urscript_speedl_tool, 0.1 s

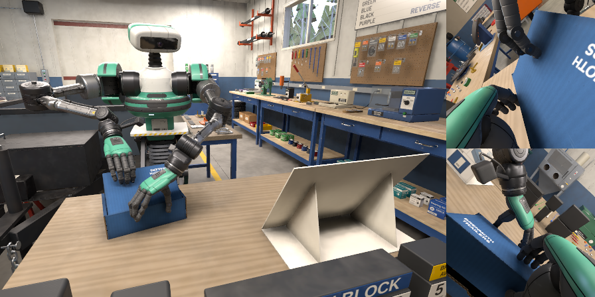R -308 316 732, 8 99 -11, 56 -14 -81, 51, tips 16 15 124, 21 80 125, 4 82 125, -12 80 122, -28 80 110. L -209 388 641, -6 99 -9, 87 10 49, 80, tips 15 1 124, 20 -94 125, 4 -94 125, -13 -94 121, -27 -94 107. Base. Camera 1252, 0 29 96, 100 0 0

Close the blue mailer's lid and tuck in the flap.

speedl(in_tool([-0.001, 0.010, -0.001, 0.00, 0.00, 0.00]), a=5) # right
rq_move(161) # right
set_thumb([0.000, 0.000, 0.000]) # right
set_index([0.000, 0.000, 0.000]) # right
set_middle([0.000, 0.000, 0.000]) # right
set_ring([0.000, 0.000, 0.000]) # right
set_little([0.000, 0.000, 0.000]) # right
speedl(in_tool([0.000, 0.000, 0.000, 0.00, 0.00, 0.00]), a=5) # left
rq_move(43) # left
set_thumb([0.000, 0.000, 0.000]) # left
set_index([0.000, 0.000, 0.000]) # left
set_middle([0.000, 0.000, 0.000]) # left
set_ring([0.000, 0.000, 0.000]) # left
set_little([0.000, 0.000, 0.000]) # left
set_base([0.000, 0.000, 0.00])
